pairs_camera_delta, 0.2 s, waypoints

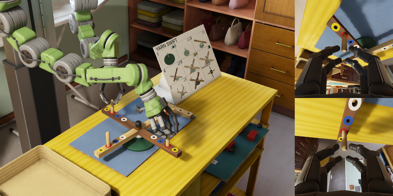R 86 126 1402, 51 84 21, 46 -47 76, 22, tips 18 -18 146, 18 20 146, -18 13 145, -18 -13 146. L -150 14 1585, 1 99 12, 100 -2 4, 21, tips 18 19 146, 18 -18 146, -18 -13 146, -18 12 146. Base. Camera 987, 1 -85 -53

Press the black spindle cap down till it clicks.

R: position x=-18 y=-20 z=-26 rotation rx=+0.0 ry=+0.3 rz=+0.4 grip=+30 thumb thumb_x=+0 thumb_y=-15 thumb_z=+1 index index_x=+0 index_y=+15 index_z=+0 middle middle_x=+0 middle_y=+20 middle_z=+1 ring ring_x=+0 ring_y=-19 ring_z=+1 | L: position x=+15 y=-12 z=-24 rotation rx=+3.1 ry=+0.2 rz=+0.2 grip=+5 thumb thumb_x=+0 thumb_y=+2 thumb_z=+1 index index_x=+0 index_y=-2 index_z=+1 middle middle_x=+0 middle_y=-7 middle_z=+1 ring ring_x=+0 ring_y=+8 ring_z=+1 | base forward=+0 left=+0 turn_left=+0.0
